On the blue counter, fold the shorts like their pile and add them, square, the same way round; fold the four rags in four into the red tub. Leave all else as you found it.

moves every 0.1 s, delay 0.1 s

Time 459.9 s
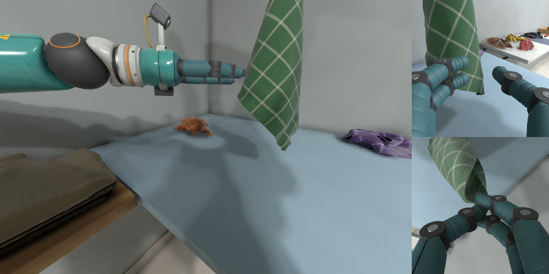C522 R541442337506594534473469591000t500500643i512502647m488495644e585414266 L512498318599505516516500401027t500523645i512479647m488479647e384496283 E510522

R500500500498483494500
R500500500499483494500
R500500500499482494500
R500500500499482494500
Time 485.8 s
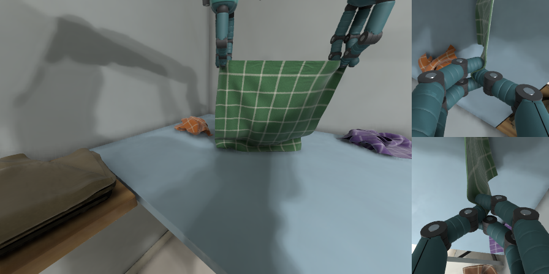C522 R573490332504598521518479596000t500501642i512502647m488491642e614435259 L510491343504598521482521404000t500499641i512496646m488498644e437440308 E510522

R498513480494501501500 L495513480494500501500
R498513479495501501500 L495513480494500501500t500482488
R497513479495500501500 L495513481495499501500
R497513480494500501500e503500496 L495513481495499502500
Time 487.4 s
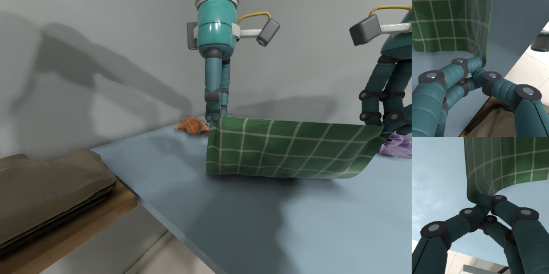C522 R567515298500600501519499598000t500501642i512502647m488491642e622441251 L504516310500600500482500402000t500498640i512496646m488498644e430450309 E510522

R498515482 L495516482
R497515482 L495515483
R498513485 L496513485
R499509489e501500498 L497509490
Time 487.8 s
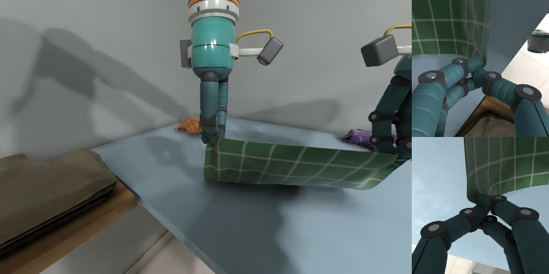C522 R565522291500600501519499598000t500501642i512502647m488491642e624444249 L502523302500600500482500402000t500498640i512496646m488498644e429453310 E510522

R500504494 L498505495
hold
R501500499 L499500499
Lm500516492
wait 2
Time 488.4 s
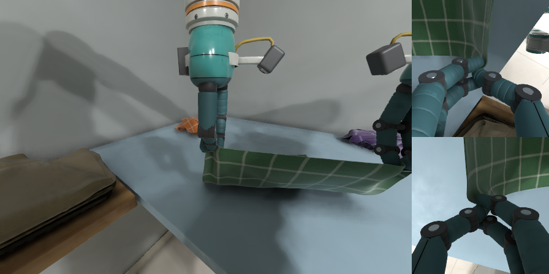C522 R565524289500600501519499598000t500501642i512502647m488491642e624444249 L502525300500600500482500402000t500498640i512496646m488498644e429455310 E510522

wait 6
R501499504 L500499505
R502498510 L500499510
R502498516 L501498515e501498500
R502498520499499499500 L501498519e501498500
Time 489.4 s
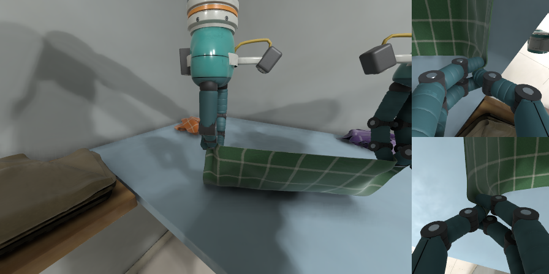C522 R565523292500600501519499598000t500501642i512502647m488491642e624444250 L502524303500600500482500402000t500498640i512496646m488498644e429455310 E510522

R503498522 L502499521e502499500
R503498522 L502500521
R502501521 L502502520
R503503521 L502503520
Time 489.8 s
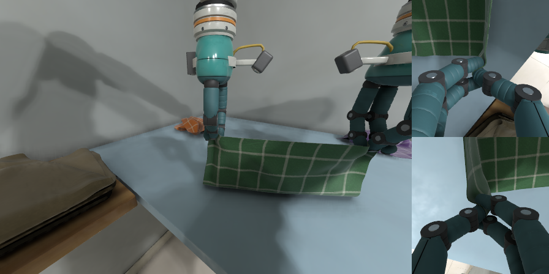C522 R566523301500600500518500598000t500501642i512502647m488491642e621444254 L504524312500600500482500402000t500498640i512496646m488498644e430454310 E510522

R503504522 L503503521t500483489
R503504521 L503503520500500501500
R503505520498500500500e490502513 L502506519498500501500
R503508520495500501500 L502509518495500501500
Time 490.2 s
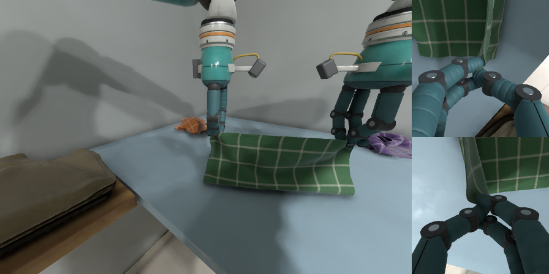C522 R567524310500600499518501598000t500501642i512502647m488491642e618446259 L505525320499600499482499402000t500498640i512496646m488498644e432456311 E510522

R503510520494500501500 L502511518493500501500
R504512519493500501500 L503512518493500501500
R504512519492501501500 L502512518492500502500
R504512519492500501500 L502512517492500502500
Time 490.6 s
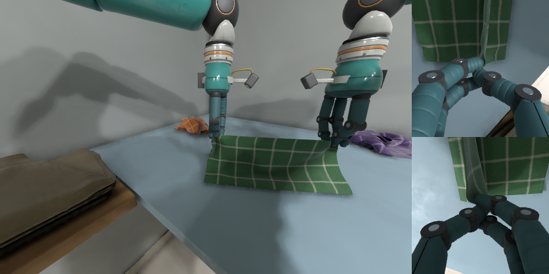C522 R569529319498599489518511598000t500501642i512502647m488491642e613450266 L506531328498599488482488402000t500498640i512496646m488498644e436461312 E510522

R504513518493500501500 L502513517493500501500
R504513518494500501500 L502514516494500501500
R503514516495500501500 L502514515496500501500
R503515515496500500500 L502515514497500501500
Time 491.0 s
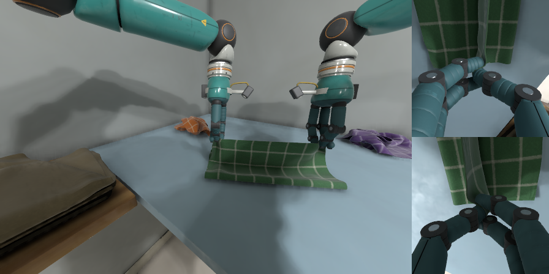C522 R570535327496598478518522596000t500501642i512502647m488491642e605457274 L507536335496597477482477404000t500498640i512496646m488498644e445467312 E510522

R503516515497500500500 L501516514497500501500
R504516516497500500500 L501516514497500501500
R504516515497500500500 L502516515497500501500
R504515514497500500500 L502515514498500501500
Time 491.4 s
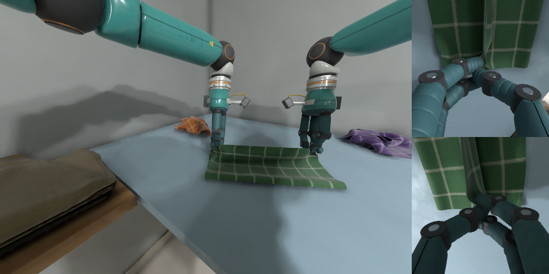C522 R571542334495596473518528594000t500501642i512502647m488491642e598464280 L508543341495596472483472406000t500498640i512496646m488498644e453473311 E510522

R503513512497500500500 L501512511498500500500
R502509509 L500509508
hold
R501501501 L500501501500500501500
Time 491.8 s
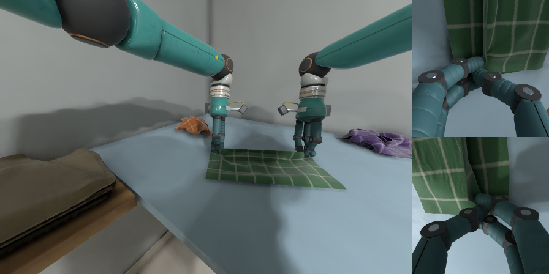C522 R572547338494595470518531593000t500501642i512502647m488491642e589471285 L509548345495595469483469407000t500498640i512496646m488498644e463478308 E510522

hold
hold
hold
R502499503501499499500m500489493 L500499504502500500500
R503499505503499499500t500511492i500486491m500498497 L500499506504500499500t500492494i500512492m500508495
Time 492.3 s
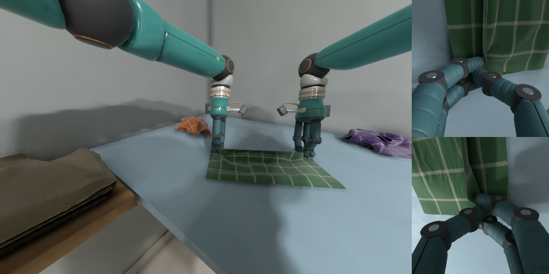C522 R572547338494595470518531594000t500501642i512502647m488491642e588472285 L509548345494595469483468407000t500498640i512496646m488498644e465478308 E510522

R503499506504500499500t500494500i500503497m500514503 L500499507505500499500t500508502i500498498m500495501
R503499506504500499500t500481503i500514500m500519504 L500499507505500499500t500520505i500487500m500485503
R502499507505500499500t500478504i500516500m500528506 L500499507505500499500t500522506i500485501m500483503
R501499507505500499500t500474506i500515501m500532508 L501499507505500499500t500521505i500487501m500485502
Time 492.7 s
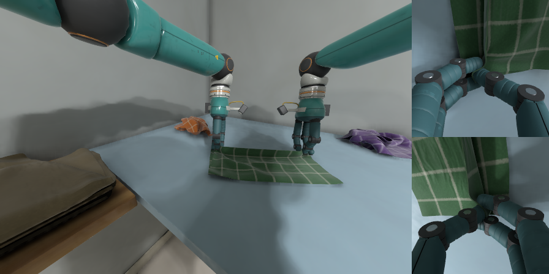C522 R573547341496597474517526595000t500501640i512506645m488492639e589471285 L509548348495597475482475405000t500503641i512492646m488493645e462477309 E510522

R501499506504500499500t500472507i500510500m500537509e502494499 L502499506504500499500t500508502i500494501m500494501
R502500506504500500500t500468509i500502501m500539511e502494499 L501499506504500499500t500501500i500499500m500499500
R502500506504500500500t500464509m500545511 L501500507505500499500
R501499506504500499500t500461510i500497500m500551511 L501500507505500499500
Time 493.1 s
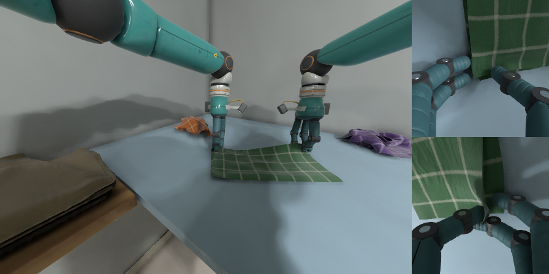C522 R574547344497598481518520596000t500498637i512521646m488493637e590469284 L509548351497598481482481403023t500521646i512481647m488481647e460476309 E510522

R501500506504500499500t500457510m500556511 L501500506504500500500i500501500m500501500
R501500507505500499500t500454510m500560510 L501499506504500500500
R502500506505500499500t500452510m500561510 L501500506504500499500
R502500506504500500500t500455508m500558508 L500500506504500499500
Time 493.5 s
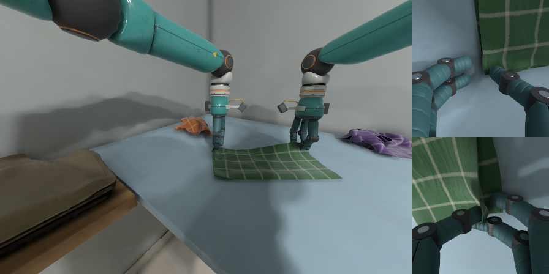C522 R574547347498599487518513598000t500493640i512519647m488499639e591468284 L510548354497599488482488402021t500520646i512482647m488482647e459475310 E510522

R501500504502500500500t500508500m500493500
Rt500525498m500472499
Rt500526498m500469499
Rt500515497m500482498
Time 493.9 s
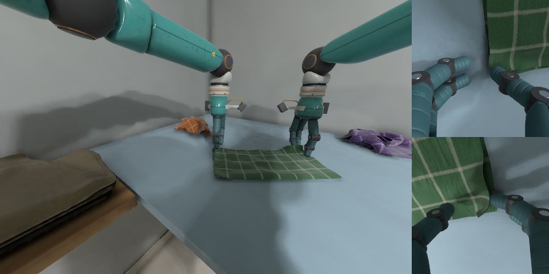C522 R575547348499600491518509598045t500466648i512518647m488536649e591468284 L510548356498600492482491402021t500520646i512482647m488482647e458475310 E510522

hold
R500499500 L500498500501500500500t500504500i500496500m500496500
R500495500501500500500t500501500 L500491501502498499500t500511500i500488500m500488500
R500491500502500500500m500499500 L501482502504496499500t500511500
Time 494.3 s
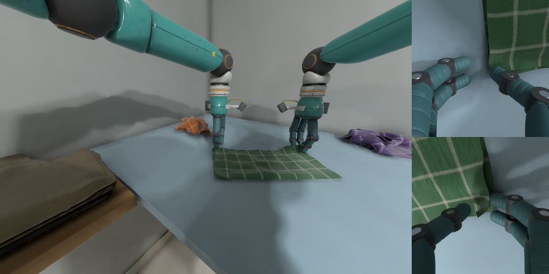C522 R575547348499600491518509598022t500480645i512518647m488519647e591468284 L510547356498600492482492402022t500520646i512481647m488481647e458474310 E510522

R500485501504500499500 L501472501505493499500
R500481502505500499500 L503468499505490499500
R500478502505500500500 L506473495504486500500
R501479500504500500500 L508482490501484500500
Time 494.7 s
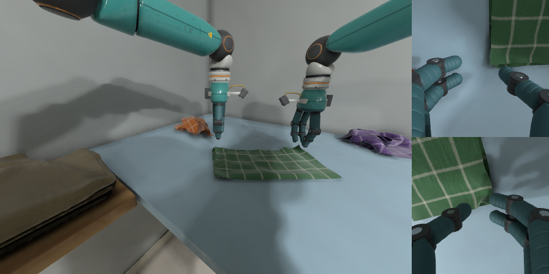C522 R575540349500600496518504598021t500481646i512518646m488518647e595463282 L511536356500600499492499400043t500531646i512470647m488470647e452467311 E510522

R504481496 L509486489499484500500
R507483491 L510486489499484500500
R509484488 L511486489500484500500e504487499
R509484488e513485488 L510486489500484500500
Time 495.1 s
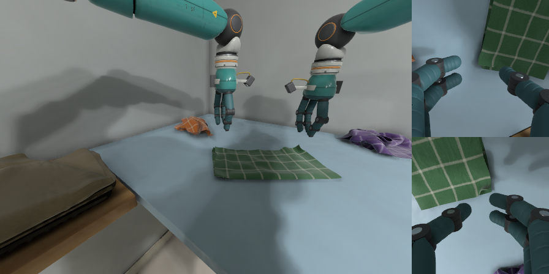C522 R577532347500600500518500598021t500481646i512518646m488518647e600458278 L515529352500600500517500401044t500531646i512470647m488470647e452462311 E510522

R509484488 L509486489500484500500
R508483489 L509486489499484500500
R509485488 L510487488499484500500
R509484488 L510486489500483500500
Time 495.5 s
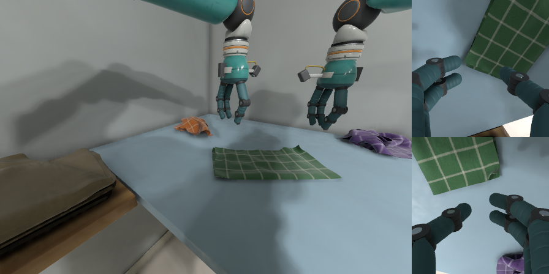C522 R580525342500600500518500598021t500481646i512518646m488518647e606452273 L519523347500600500540500409044t500531646i512470647m488470647e454457311 E510522

R509484489 L510490490500484500500
R508484489 L511495490499484500500
R508485488 L511498491499484500500
R509485488 L512499492500484500500
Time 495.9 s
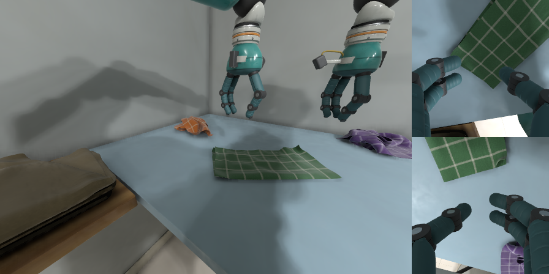C522 R584517337500600500518500598021t500481646i512518646m488518647e611448268 L523519342500600500562500422044t500531646i512470647m488470647e456454310 E510522

R509487486500501500500 L511500492500484500500
R509489484 L511500491500484500500
R510490483 L511500491500483500500
R510490484e511492484 L511500492500483500500
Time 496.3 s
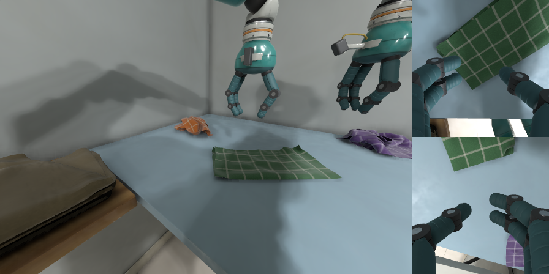C522 R588512330500600500519500598021t500481646i512518646m488518647e616445261 L528519338500600500580500439044t500531646i512470647m488470647e460453309 E510522

R509490484e508492484 L511500492500484500500
R509490483 L512500491500484500500
R510491483 L512501491499484500500
R509491484 L511500491499485500500
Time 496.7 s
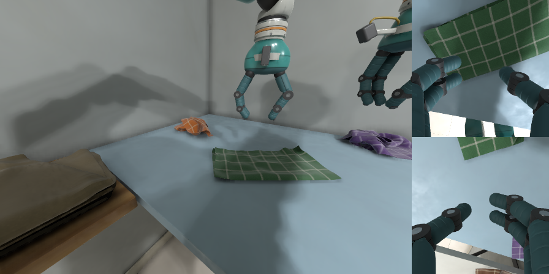C522 R592508321500600500519500598021t500481646i512518646m488518647e620442251 L533519333500600501592500462044t500531646i512470647m488470647e464453306 E510522

R507492487 L508499494500487500500
R505494491 L506500496500491499500
R503497495 L503501498
L501500499500499500500
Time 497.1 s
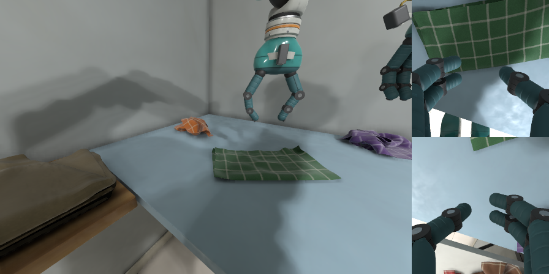C522 R595505315500600500519500598021t500481646i512518646m488518647e623441246 L537519330500600500598500480044t500531646i512470647m488470647e467453305 E510522

hold
hold
hold
L501506501500499500500
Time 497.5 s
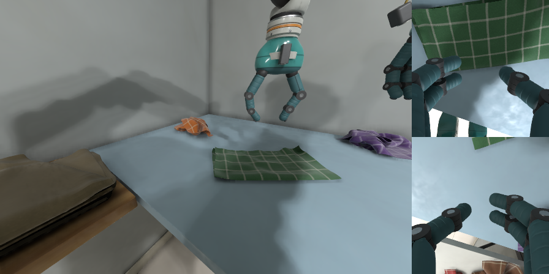C522 R595504314500600500519500598021t500481646i512518646m488518647e623441245 L537519329500600500598500481044t500531646i512470647m488470647e467453305 E510522

L502513501500497500500
L504519501500496500500
L506523501500495500500
L506526500500494500500
